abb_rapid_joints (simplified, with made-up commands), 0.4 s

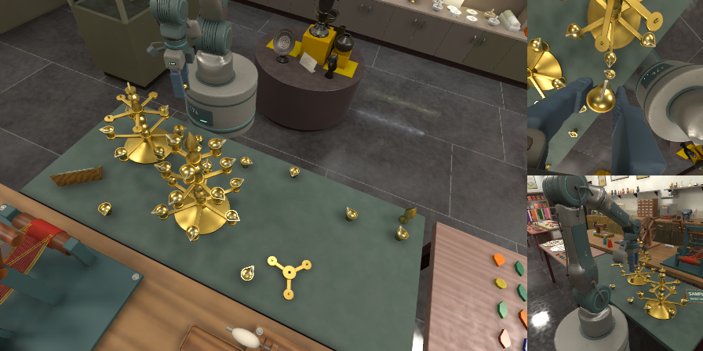R joints -20 -8 132 1 57 -99, 321 107 267, -2 1 -100, -88 -47 2, 36. Torso joints 158. Base. Camera 874 710 878, -53 -26 -81, -54 84 9
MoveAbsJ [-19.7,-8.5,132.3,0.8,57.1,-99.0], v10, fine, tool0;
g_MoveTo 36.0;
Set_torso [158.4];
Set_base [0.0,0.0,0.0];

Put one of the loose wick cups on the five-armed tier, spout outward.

MoveAbsJ [-0.3,-9.2,126.8,-0.2,63.6,-98.4], v300, fine, tool0;
g_MoveTo 32.9;
